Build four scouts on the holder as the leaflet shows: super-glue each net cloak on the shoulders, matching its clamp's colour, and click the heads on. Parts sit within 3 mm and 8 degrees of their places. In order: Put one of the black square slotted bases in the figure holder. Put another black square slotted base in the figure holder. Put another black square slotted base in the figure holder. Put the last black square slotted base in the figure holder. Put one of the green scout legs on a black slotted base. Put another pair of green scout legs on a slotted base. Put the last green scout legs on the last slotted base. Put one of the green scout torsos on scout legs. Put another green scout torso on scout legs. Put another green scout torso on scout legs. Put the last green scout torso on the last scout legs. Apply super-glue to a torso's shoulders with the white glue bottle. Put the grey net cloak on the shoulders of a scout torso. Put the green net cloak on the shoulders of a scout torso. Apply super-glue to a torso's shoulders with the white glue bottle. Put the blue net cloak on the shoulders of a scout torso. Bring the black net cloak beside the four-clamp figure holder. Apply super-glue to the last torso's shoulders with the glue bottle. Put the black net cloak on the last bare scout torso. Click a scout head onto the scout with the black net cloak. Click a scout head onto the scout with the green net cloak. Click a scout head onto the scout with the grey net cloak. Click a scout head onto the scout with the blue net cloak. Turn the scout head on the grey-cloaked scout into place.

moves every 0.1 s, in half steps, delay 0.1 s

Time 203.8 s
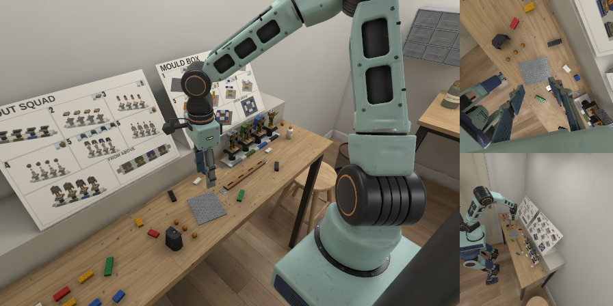C538 R479624375501600500448500585062e553507369

R444522395499456502500
R446532399499460502500
R451538412499466502500
R464540436499478502500
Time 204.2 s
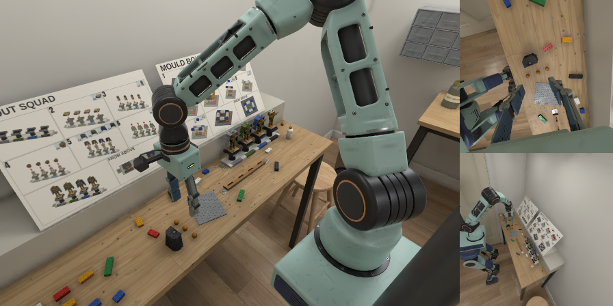C538 R467630353501600501424500564062e538511371

R480538462499490502500
R493524485
hold
hold
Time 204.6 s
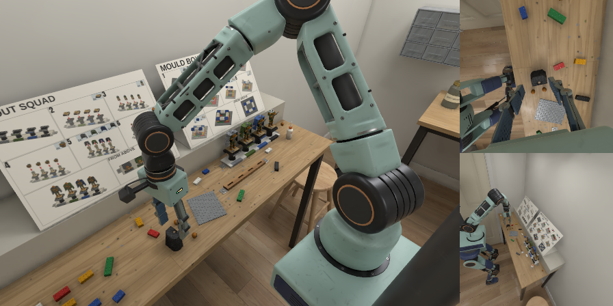C538 R462637343500600500417500556062e528516371

hold
R498504503500502500500
R495510507500504500500
R494516505500504500500
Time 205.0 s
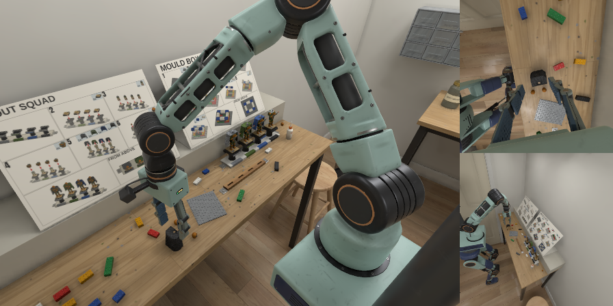C538 R462637344500600500417500556062e528516371

R494520505500504500500
R495526504500504500500
R499532502
R500526500
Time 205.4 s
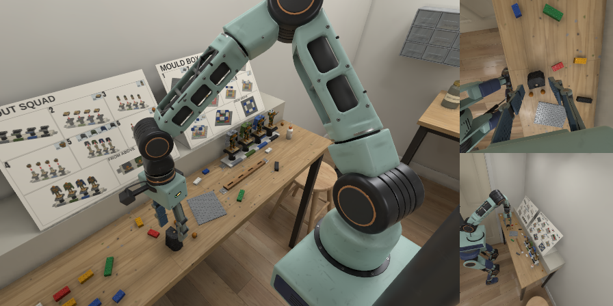C538 R461642345500600500419500559062e525518372

R500516500e494510508
R500508500
R500506500
hold
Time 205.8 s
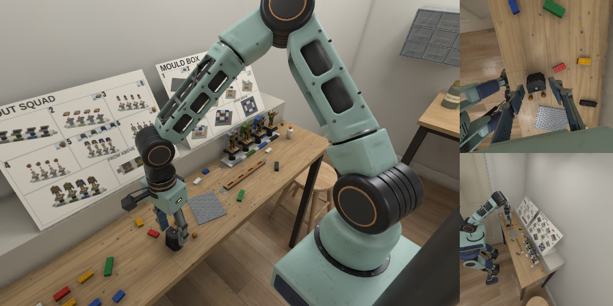C538 R461646345500600500419500559062e523520373

hold
R500500500500500500476
hold
hold
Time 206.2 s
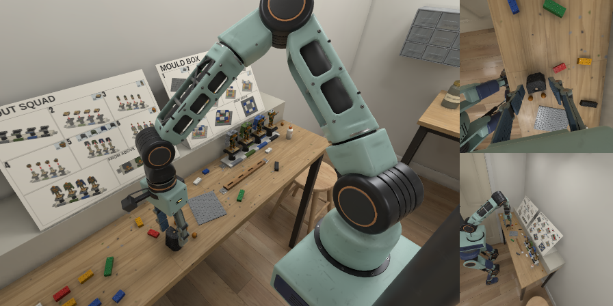C538 R461646345500600500419500559059e523521373

hold
hold
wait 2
R500500500500500500490
hold
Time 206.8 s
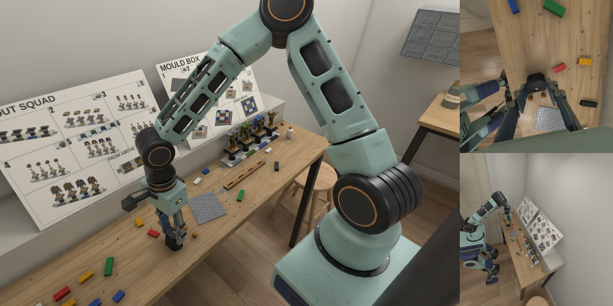C538 R461646345500600500419500559045e523521373

hold
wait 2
R500490500
R502480501
R509464509500502500500
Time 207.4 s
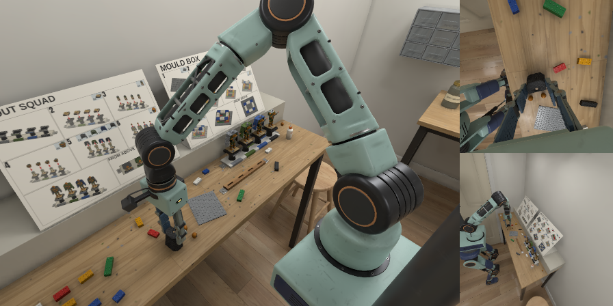C538 R461646345500600500419500559045e523520373

R520452521500506500500
R545450548500518500500
R566458573498530499500
R579466589498538499500e597464494
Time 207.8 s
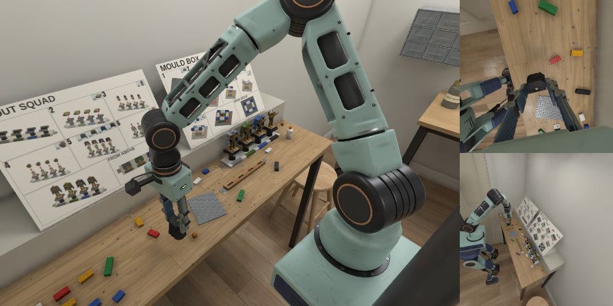C538 R466637350500600500423499564045e533514371

R580474592500540497500e589472491
R579476596501540498500e582474484
R577476595501540498500
R578476598501540498500
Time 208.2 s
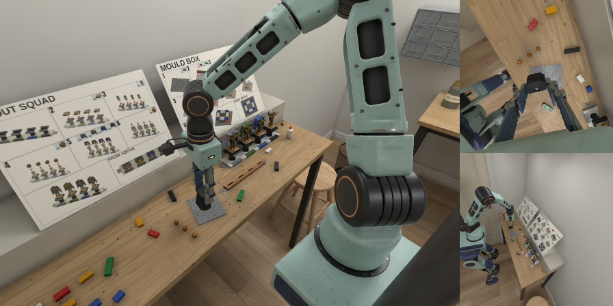C538 R483630370499600500445500584045e553506369

R574476600501540498500
R572476604501540498500
R568478601500540497500e542502500
R568476606501540498500e537506506
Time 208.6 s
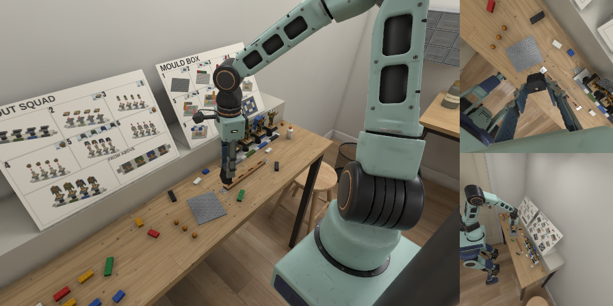C538 R499624391499600500473500596045e566503364

R567476607501540498500
R563476609501540498500
R559478612500542500500
R555478609500540500500
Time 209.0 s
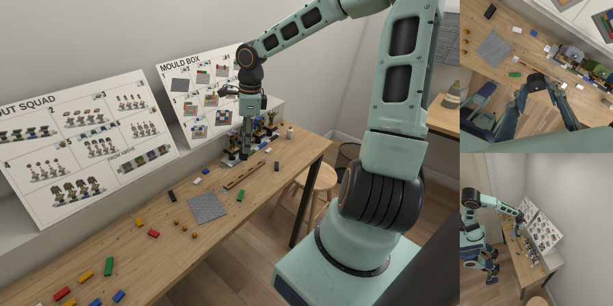C538 R514619415500600499503501600045e573505367

R554478611503540500500e515528535
R552476614504540498500
R551478616501540498500
R548478616500540500500
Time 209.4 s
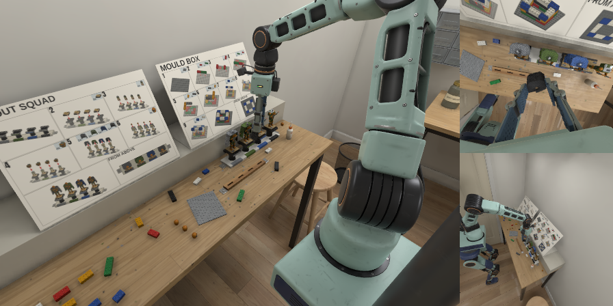C538 R525615435500600499530501595044e576512375

R546480615503540500500
R544478616503540500500
R542482612501536498500
R535498597501524498500e480572557
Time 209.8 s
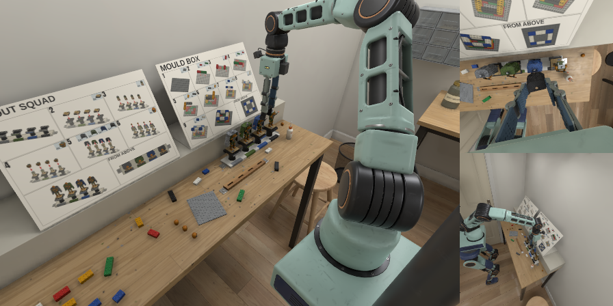C538 R537609464499600499560501580044e574523387

R528512578503514500500
R514528544
R502536514
R497534500
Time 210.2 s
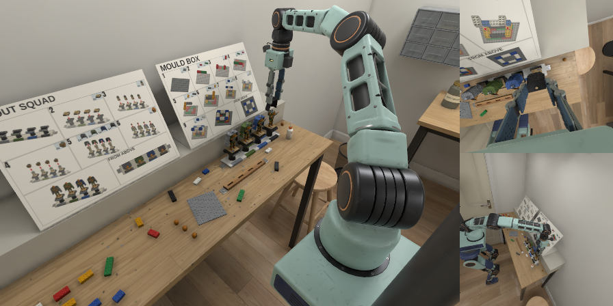C538 R543611480499600499570501571044e570537397

R498524499
R500512500
R500504500
hold
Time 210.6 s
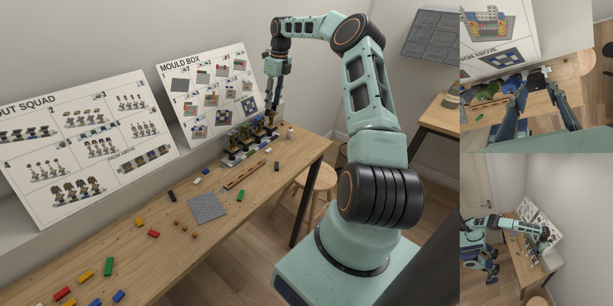C538 R543617480500600500570500572044e571537398

hold
R498514499
R498528499500502500500
R500528500
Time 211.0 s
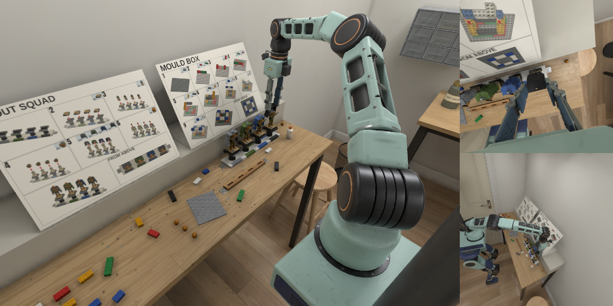C538 R543619480500600500570500572044e571537398

R500518503
R500514500
R500514500
R500514500
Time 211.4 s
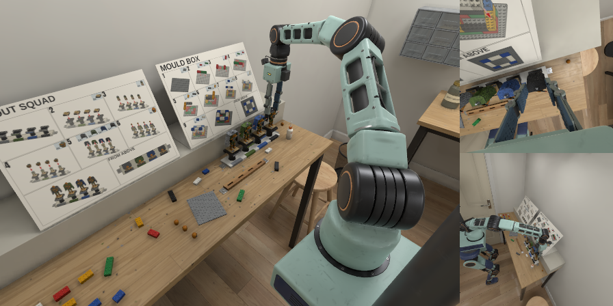C538 R543623480500600500570500571044e572539399

R500516500
R500512500
hold
hold
R500500500
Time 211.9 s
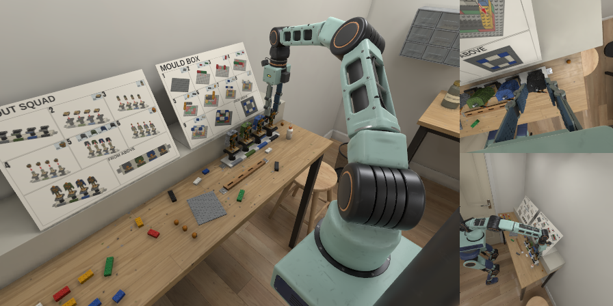C538 R543624480500600500570500571044e572539399

R500484500
R500462500
R498448499
R498466499
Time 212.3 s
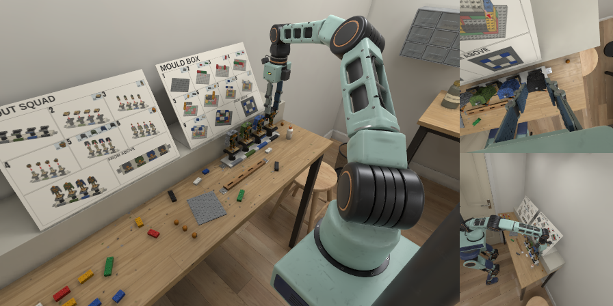C538 R543622480500600500570500571044e571538398

R500488500
hold
hold
R500522503498498496500
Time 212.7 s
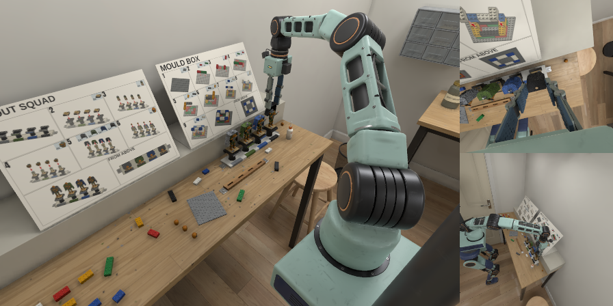C538 R543616480500600500570500571044e571537397

R500544503496498495500
R498540503
R499520502
R500514497e508506503
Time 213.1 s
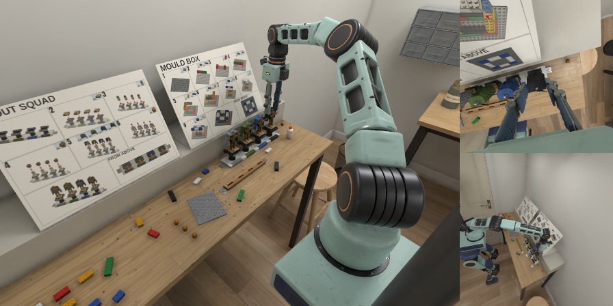C538 R543623481502600498570500572044e569540400

R501518498e509508504
R500514500
hold
hold
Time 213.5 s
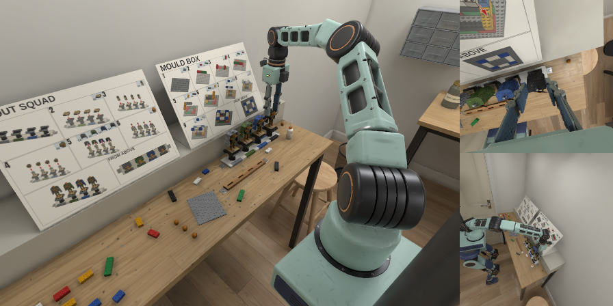C538 R543624480502600498570500572044e570541400

hold
hold
hold
hold
hold
hold
R502512501
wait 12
R500510500
R500502500
R502492501
R502492501
R500494500
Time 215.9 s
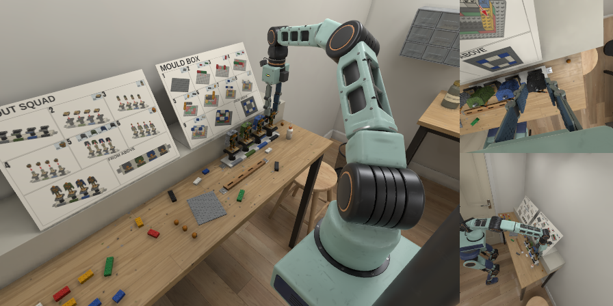C538 R543624481502600498570500572044e570541400

hold
hold
R500496500
R500490500
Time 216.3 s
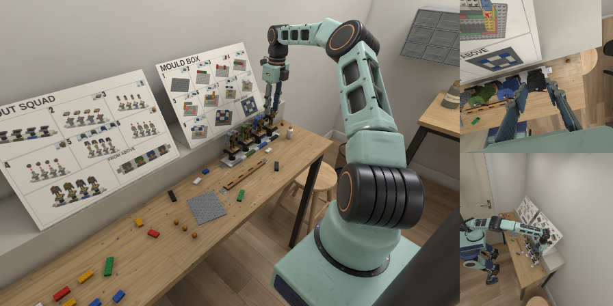C538 R543623481502600498570500572044e570541400

R500472500
R500456500
R500466500
hold
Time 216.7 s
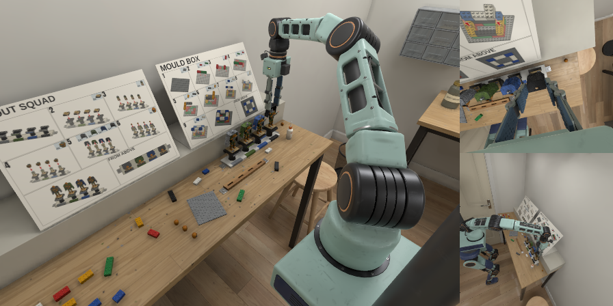C538 R543616481502600498570500572044e569539399

hold
hold
R500524500
R499544502
